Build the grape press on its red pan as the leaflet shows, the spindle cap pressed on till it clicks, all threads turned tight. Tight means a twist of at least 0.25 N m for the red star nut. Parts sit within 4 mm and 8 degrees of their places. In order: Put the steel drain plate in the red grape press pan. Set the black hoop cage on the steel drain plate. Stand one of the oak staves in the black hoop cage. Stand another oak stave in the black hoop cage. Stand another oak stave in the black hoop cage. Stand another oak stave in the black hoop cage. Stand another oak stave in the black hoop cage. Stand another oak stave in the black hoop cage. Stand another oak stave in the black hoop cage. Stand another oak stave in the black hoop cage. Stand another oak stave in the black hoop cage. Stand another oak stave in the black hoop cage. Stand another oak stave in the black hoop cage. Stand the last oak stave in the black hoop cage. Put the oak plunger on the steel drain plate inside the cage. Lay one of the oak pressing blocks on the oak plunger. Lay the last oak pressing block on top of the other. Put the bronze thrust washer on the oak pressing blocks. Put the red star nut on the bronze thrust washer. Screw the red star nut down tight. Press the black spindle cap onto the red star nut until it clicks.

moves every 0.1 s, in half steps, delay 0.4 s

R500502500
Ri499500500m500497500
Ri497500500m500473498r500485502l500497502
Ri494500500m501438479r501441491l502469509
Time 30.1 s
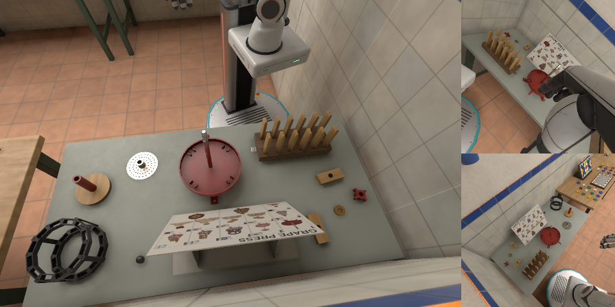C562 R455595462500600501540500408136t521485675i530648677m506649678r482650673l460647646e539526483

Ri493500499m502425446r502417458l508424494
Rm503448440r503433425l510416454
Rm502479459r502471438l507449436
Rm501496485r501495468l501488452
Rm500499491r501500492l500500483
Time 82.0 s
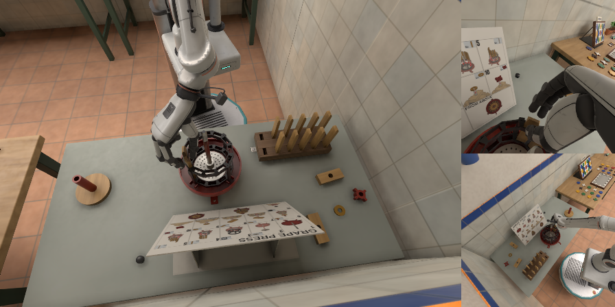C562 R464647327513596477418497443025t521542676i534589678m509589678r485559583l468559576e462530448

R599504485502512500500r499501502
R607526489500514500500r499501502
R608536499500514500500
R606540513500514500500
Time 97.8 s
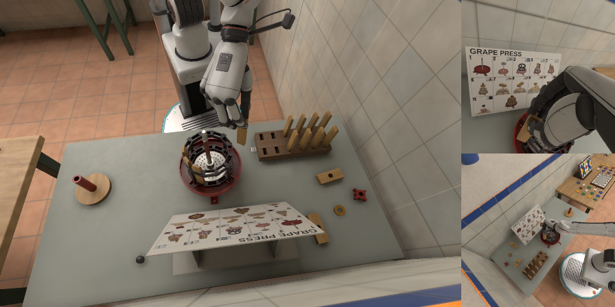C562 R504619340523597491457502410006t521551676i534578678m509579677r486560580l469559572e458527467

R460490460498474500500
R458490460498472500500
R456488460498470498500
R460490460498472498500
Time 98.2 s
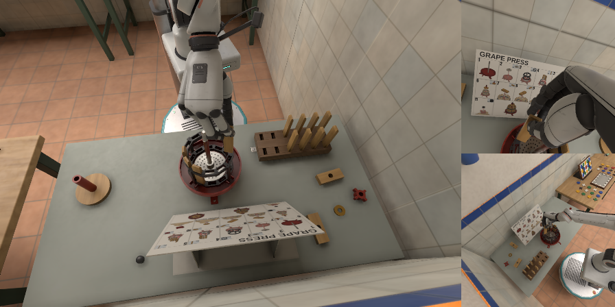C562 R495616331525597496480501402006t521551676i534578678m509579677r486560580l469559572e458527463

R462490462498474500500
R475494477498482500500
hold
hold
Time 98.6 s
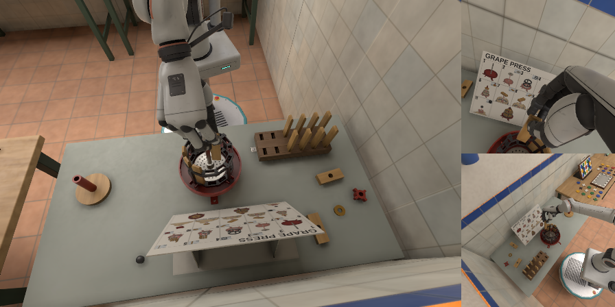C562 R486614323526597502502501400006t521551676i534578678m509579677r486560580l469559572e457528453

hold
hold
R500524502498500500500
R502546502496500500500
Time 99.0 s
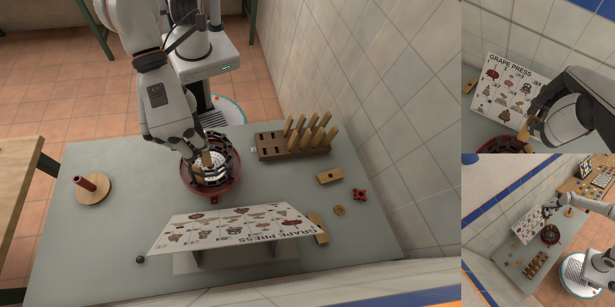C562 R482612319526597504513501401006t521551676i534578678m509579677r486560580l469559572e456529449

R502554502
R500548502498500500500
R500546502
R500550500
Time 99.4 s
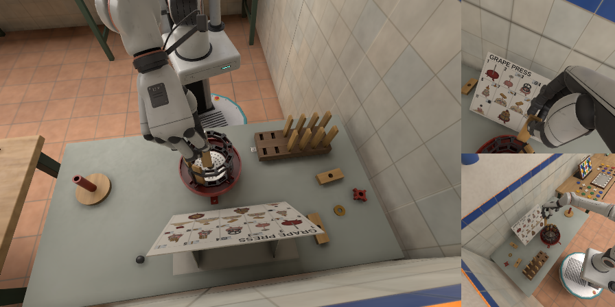C562 R482616319526597503513499401006t521551676i534578678m509579677r486560580l469559572e456529449

R500568500
R500584502
R498588502
R498580500
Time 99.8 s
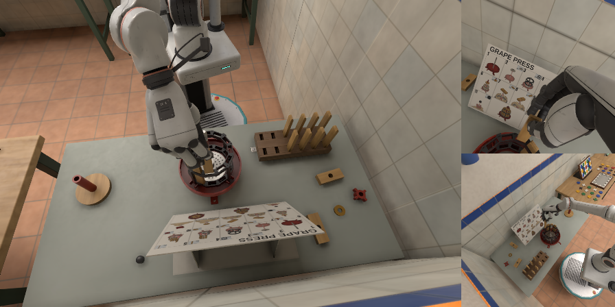C562 R482626319526597502513498401006t521551676i534578678m509579677r486560580l469559572e456530446

R498568500
R500550502
R498528502
R500510502
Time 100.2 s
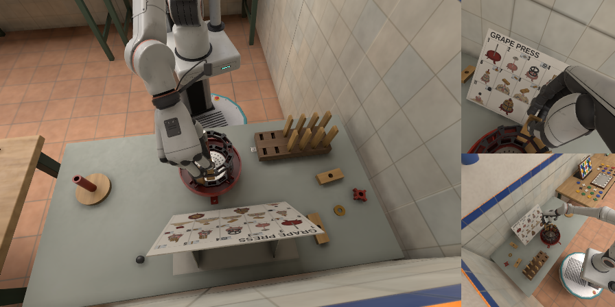C562 R482643319526597502513499401006t521551676i534578678m509579677r486560580l469559572e456533438

hold
hold
Rt501513496i498493498m500494498
R500502500t501500500i500499500m500499500
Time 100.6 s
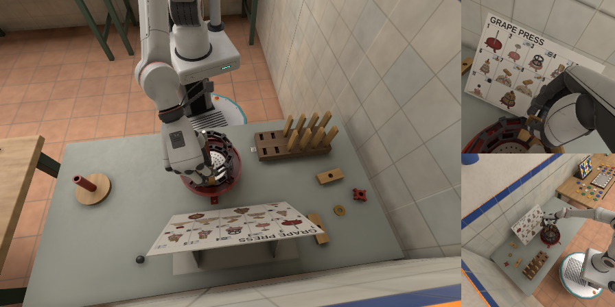C562 R482652319526597502513498401006t521551676i534578678m509579677r486560580l469559572e456534435

Rt500499500i500501500m500501500
R500504502t500499500i500502500m500502500
Rt500499500i500502500m500502500
Rt500498500i500503500m500503500
R500498500t500493500i500509500m500508500r500500504l500498504
R500478500t500494500r500498505
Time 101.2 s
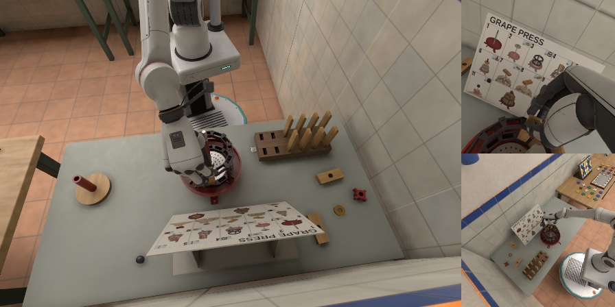C562 R482652319526597502513498401010t521549676i534580678m509580678r486560580l469559572e456534435

R500450500t500497500m500505500r500496506l501496505
R506422504500502500500m500502500r500498508l501498506
R514408509500508500500
R525424515500514500500r500501505l501501504
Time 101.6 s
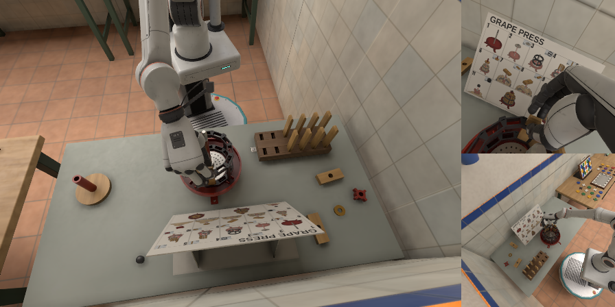C562 R482650319526597502513498401023t521543676i534588678m509588678r486559583l469557576e456534436

R535450522502520500500r500500503l501500503
R541470526502522500500
R541482524500522500500r500500501l500500502
R539498524500522500500r500500501
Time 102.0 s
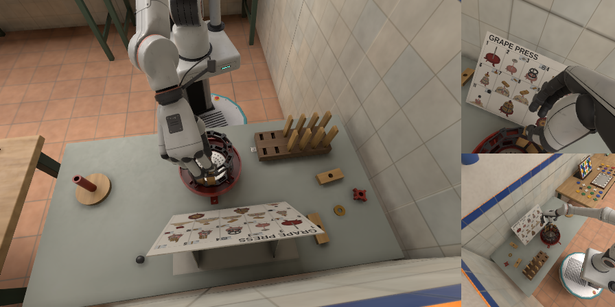C562 R485633320526597499507498400025t521543676i534589678m509590678r486557591l469555582e457530447

R539504524502522500500
R539508524502522500500
R539514524502522500500
R539518522502522500500
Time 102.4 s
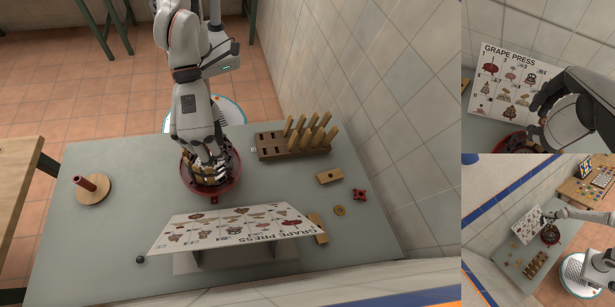C562 R494629325526596495490498401025t521543676i534589678m509590678r486557593l470555585e459528455

R541516524500524500500
R547522528500528500500
R555524533500532500500
R560528535502534500500
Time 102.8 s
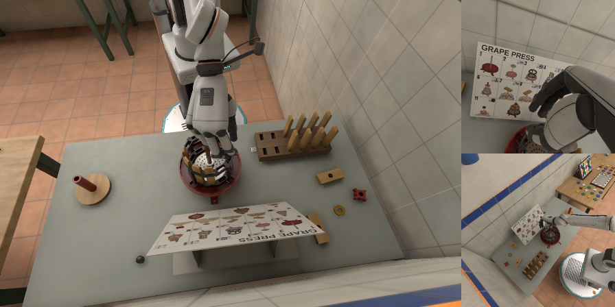C562 R502631330525597492473499404025t521543676i534589678m509590678r486557594l470555585e461528457

R562528537502536500500
R564530537500538500500
R564530537500538500500
R564532537502538500500
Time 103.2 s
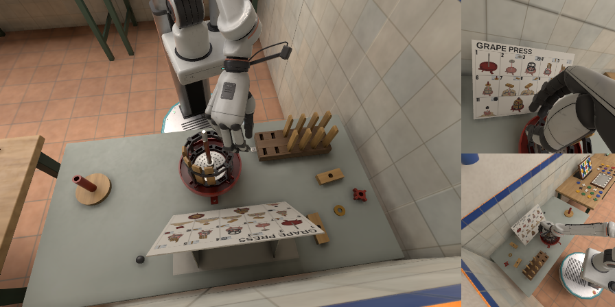C562 R513635336523596486452499412025t521543676i534589678m509590678r486557594l470555585e465528456

R564532537504538500500
R566532537504536500500
R566532537502538500500
R564532537502538500500
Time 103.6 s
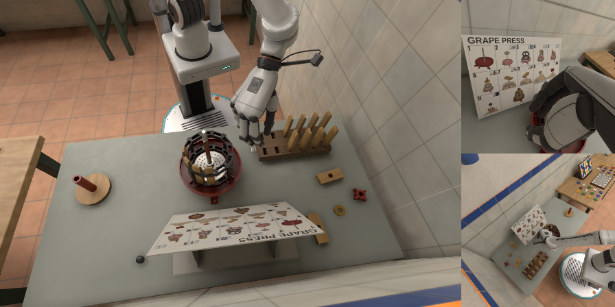C562 R527641343518596479428498430025t521543676i534589678m509590678r486557594l470555585e476531450

R566532537502538498500
R566532537502536498500
R566532537504536498500
R559530533504534498500
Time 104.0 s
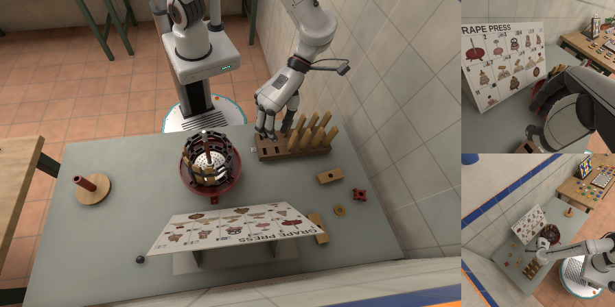C562 R541647351511596475411498454025t521543676i534589678m509590678r486557594l470555585e491539444

R551526528502530498500
R529518517502516498500
hold
hold
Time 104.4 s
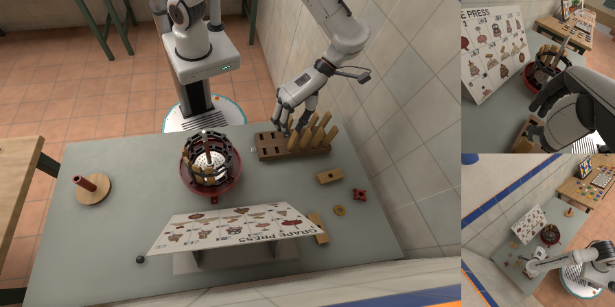C562 R555652358504596473402498480025t521543676i534589678m509590678r486557594l470555585e506550439

R498502500502500498500
hold
Rt500501500i500497500m500498500
R496514500t500504500i500494500m500495500
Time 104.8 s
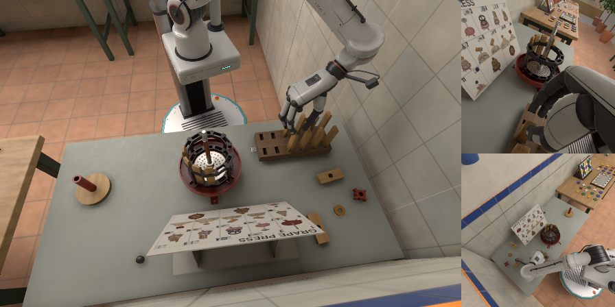C562 R559654361502596473401499487025t521543676i534589678m509590678r486557594l470555585e510553438

R494530500502500498500i500494500m500495500
R496540500t500504500i500494500m500495500
R498538500t500504500i500494500m500495500
R498524502i500494500m500495500
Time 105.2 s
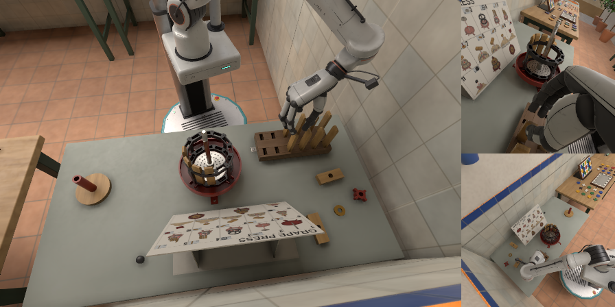C562 R559655361503596474401499487021t521544676i534586678m509587678r486557594l470555585e510554437

R498508502t500504501i499493500m500495500
Rt500499500i499498499m500498500
Rt501509497i499495498m500497498r500500498l501500498
Rt502520493i498491496m499493496r500500496l501500496
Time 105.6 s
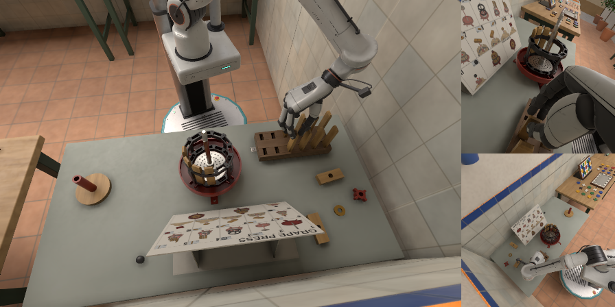C562 R559663361503597474401500487010t521549676i534579679m509581678r486557594l470555585e512556436

R498502500t503529490i497487495m499489494r500500496
Rt503527490r500500496l501501496
Rt503527490i497486494m499487494r500500496l501501496
R498490500r500500496
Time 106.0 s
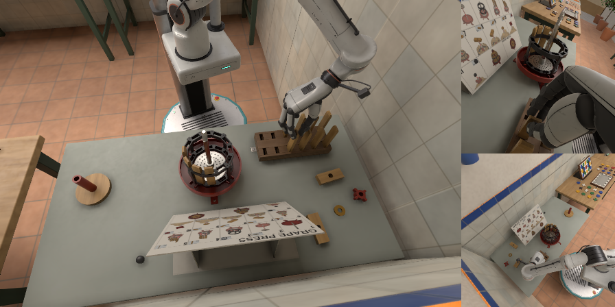C562 R559663361503597474401500487007t521550676i534577678m509579678r486557592l470556583e512556436

R500466500r500501496l500501497
R496446500500498500500i497486495m500488494r500501496l500501497
R490438496500492500500
R480446489500484500500r499501497l500501497
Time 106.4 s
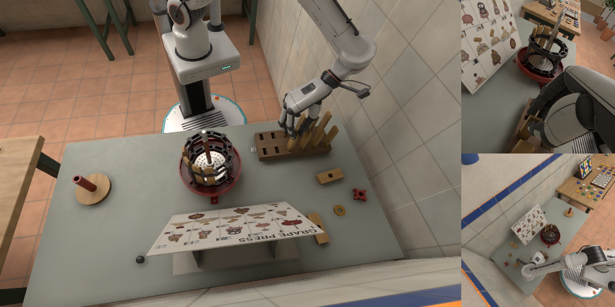C562 R559662361503597474401500487005t521551676i534577678m508579678r486557586l470557578e512556436

R467456482500474500500
R457464478500468500500r499502498l500501498
R455468476500464500500
R457472476500464500500
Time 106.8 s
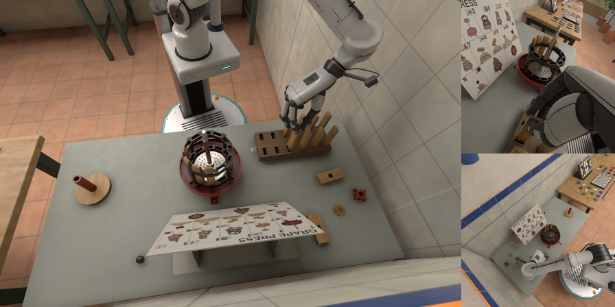C562 R557650360505597475402500481005t521551676i535576678m509579678r486558582l470558574e506549439

R455476476500464500500r500502499l500501499
R455478478498464500500
R457478478498464500500
R457478476498464500500
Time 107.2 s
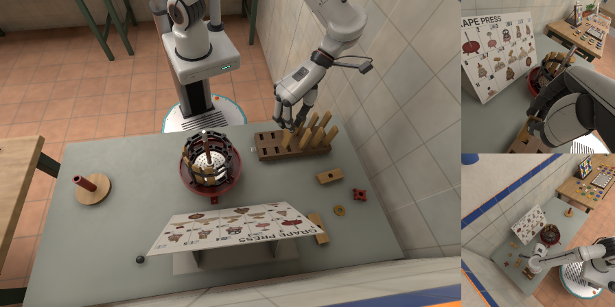C562 R548643355511597478410500456005t521551676i535576678m509579678r486559580l469559573e493540444

R457478476500464500500
R457478476500464500500
R457478476498466500500
R457480476498466498500
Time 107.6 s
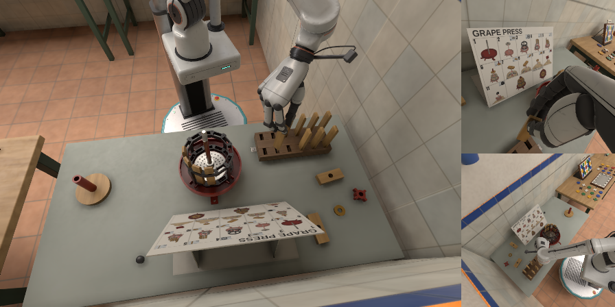C562 R539638350517597481426500433005t521551676i535576678m509579678r486561580l469560572e481533450

R457480476498464498500
R455478474500464500500
R457478476500466500500
R459478476498466498500
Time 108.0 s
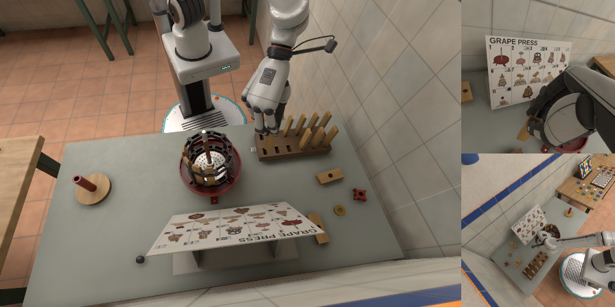C562 R530633345522597487447501415005t521551676i535576678m509579678r486561580l469560572e470529455

R461480476498468498500
R463480476498470500500t504527490
R465482478498470500500
R467484480500472500500
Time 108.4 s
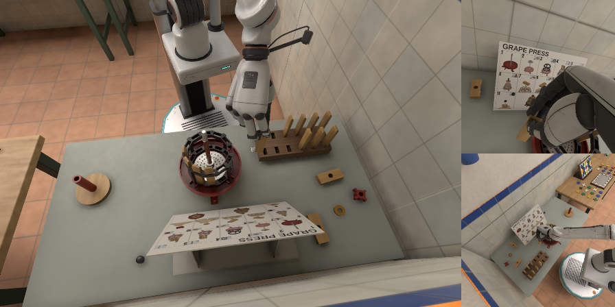C562 R521629340524597494472501404005t521551676i535576678m509579678r486561580l469560572e463528460

R467484480500474500500
R469484481500472500500
R469486481498472500500
R465484478498470498500
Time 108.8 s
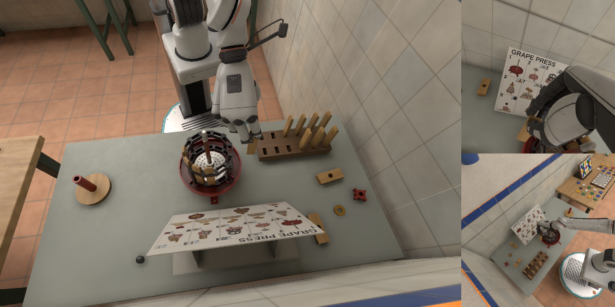C562 R514625336525597499494501400005t521551676i535576678m509579678r486561580l469560572e461527460

R463482478500468498500
R461478476500464500500
R461480476500462500500
R461480476500464498500
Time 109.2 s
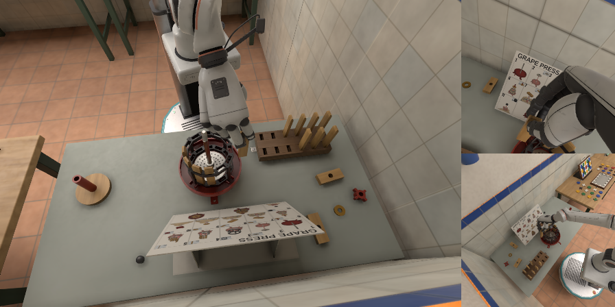C562 R507621331525597504516500401005t521551676i535576678m509579678r486561580l469560572e460528456

R459480474500464498500
R461480476500466500500
R467484480500470500500
R479492487500480500500
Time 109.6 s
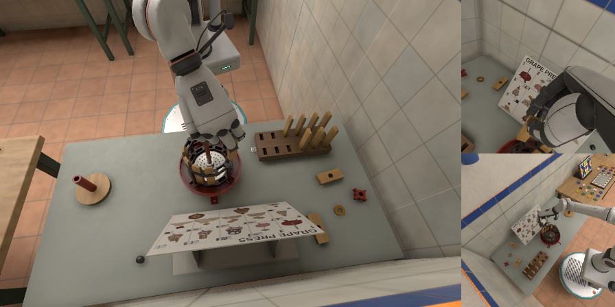C562 R499616327523597511542500409005t521551676i535576678m509579678r486561580l469560572e458530447

R490498496
hold
hold
R500524502498510498500
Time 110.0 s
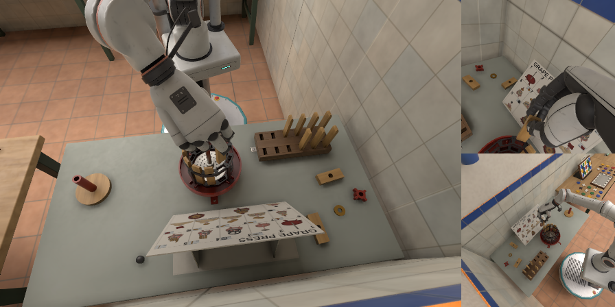C562 R491612322520597515560500420005t521551676i535576678m509579678r486561580l469560572e456533437

R500544502498518498500
R500552502500514500500
R500548502
R500550502
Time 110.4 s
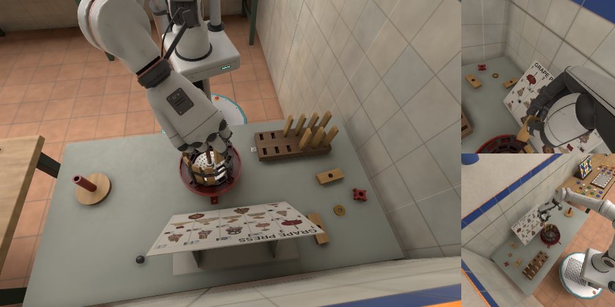C562 R491614322521597515558500419005t521551676i535576678m509579678r486561580l469560572e456533438

R500552502
R500566500
R500584502
R500590502
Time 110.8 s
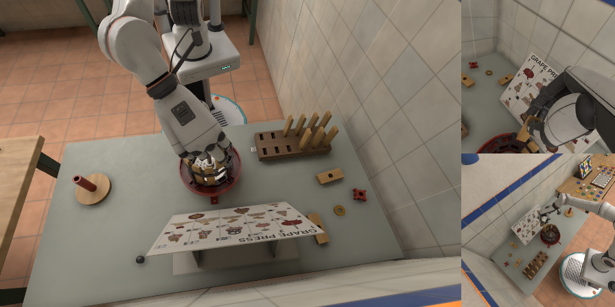C562 R491623322522597514553500415005t521551676i535576678m509579678r486561580l469560572e456533438

R500582502
R500568502498502500500
R500552502
R500528500t505527490m499488495
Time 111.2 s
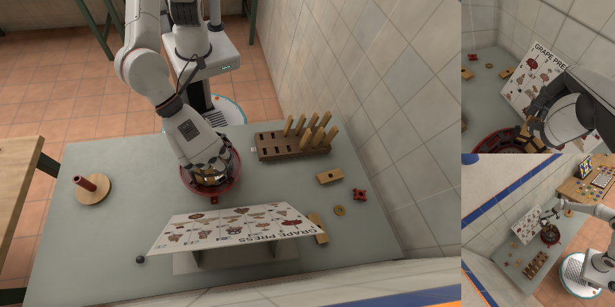C562 R492641322522597514554500416005t521551676i535576678m509579678r486561580l469560572e456536432

hold
hold
hold
R500504502t502514495i498493497m499494497
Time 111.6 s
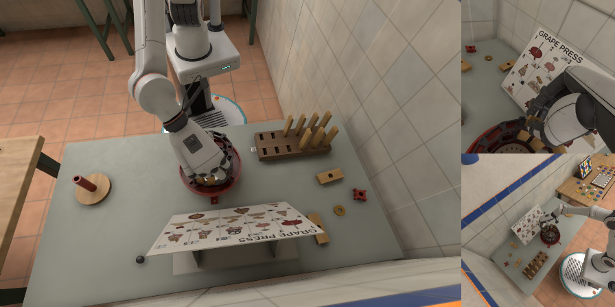C562 R492652322522597513553499415005t522551676i535576678m510579678r486561580l469560572e456538427

Rt499500500i500499500m500499500
Rt500499500i500501500m500501500
Rt500499500i500502500m500502500
Rt500499500i500502500m500503500
Rt500498500i500503500m500503500
R500500502t500492500i499511500m500509500r500497504l501498504
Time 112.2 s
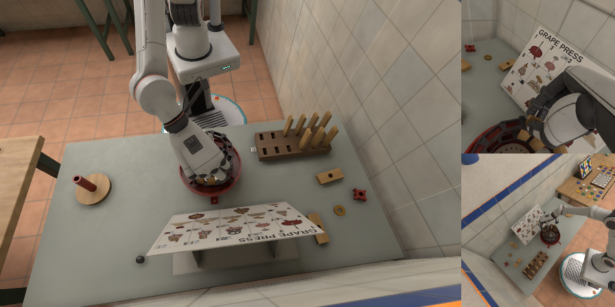C562 R492652322522597513553499415008t522549677i535577679m510579678r486561580l469560572e456538427

R500480502t500494500r500496505l500499505
R500456502t500497500m499505500r500498508l501497508
R508434504500506500500t500501500r500499505l500499505
R520428509500514500500r500500504l500500504
